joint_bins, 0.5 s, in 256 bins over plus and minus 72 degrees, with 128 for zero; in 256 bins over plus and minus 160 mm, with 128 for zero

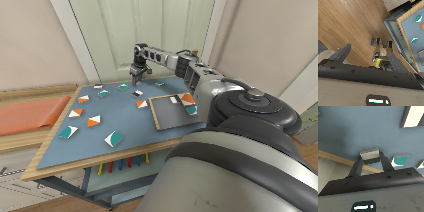R joints 81 55 -76 49 -94 75 -15, 584 -496 28, 30 5 -95, -14 99 0, 49. L joints -8 146 36 74 144 -115 21, 344 299 418, 0 0 -100, 0 -100 0, 110. Torso joints 387. Base. Head -54 41. Camera 90 -68 368, 44 -61 -65, -81 -59 0

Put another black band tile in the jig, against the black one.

132 129 128 130 127 132 129 87 128 128 128 128 128 128 128 255 128 128 128 128 128 128
